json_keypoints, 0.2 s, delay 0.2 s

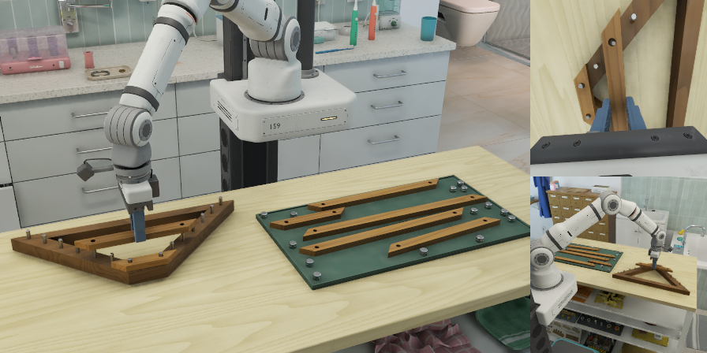R 515 -470 73, 0 0 -100, -100 0 0, 23. Base. Camera 1626 -635 746, -83 32 -45, 36 93 1
{"arm": {"points": [515.0, -469.6, 192.9, 536.3, -469.8, 72.9, 493.4, -469.7, 72.9]}, "base": [0.0, 0.0, 0.000]}

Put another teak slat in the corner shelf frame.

{"arm": {"points": [515.9, -469.3, 187.0, 525.7, -469.6, 67.0, 505.7, -469.5, 67.0]}}
